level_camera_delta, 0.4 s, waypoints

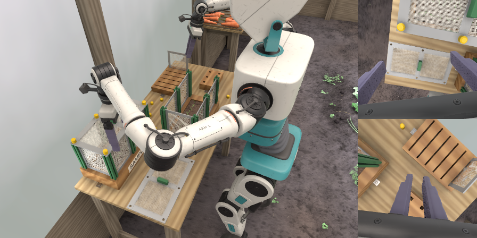R 21 788 1307, -24 97 -6, -17 1 99, 20. L -240 718 666, 0 100 0, 7 0 100, 128. Base. Camera 1025, -3 70 71, 100 4 0

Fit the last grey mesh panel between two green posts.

R448529634502557501500 L500500500 B500500500
